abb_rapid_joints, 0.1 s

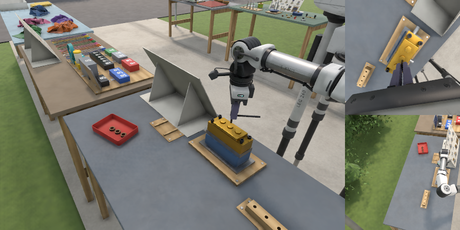R joints -38 109 76 123 66 91 -43, 576 -175 191, 0 0 -100, -70 -71 0, 5. Torso joints 607. Base. Camera 1115 219 639, -48 -66 -58, -81 58 0
MoveAbsJ [-38.2,109.2,75.8,122.9,66.3,91.1,-42.8], vmax, fine, tool0;
g_MoveTo 5.3;
Set_torso [607.3];
Set_base [0.0,0.0,0.0];

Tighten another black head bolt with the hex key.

MoveAbsJ [-33.4,109.8,77.4,119.6,66.7,90.8,-68.4], vmax, fine, tool0;
g_MoveTo 0.0;
Set_torso [608.9];
Set_base [0.2,0.1,0.0];
